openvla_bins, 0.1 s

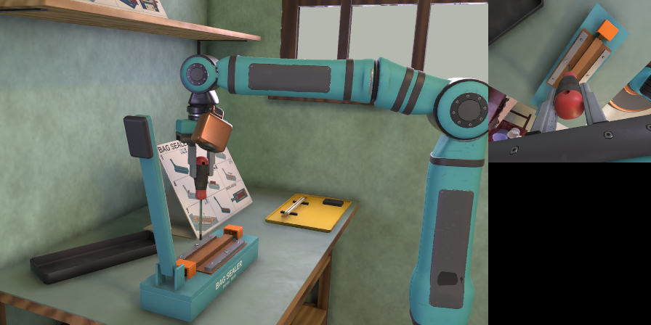R -100 20 1065, -3 98 21, 90 -6 42, 31. Camera 1305, 3 -98 -21

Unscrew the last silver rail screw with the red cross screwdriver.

131 127 127 128 168 137 50
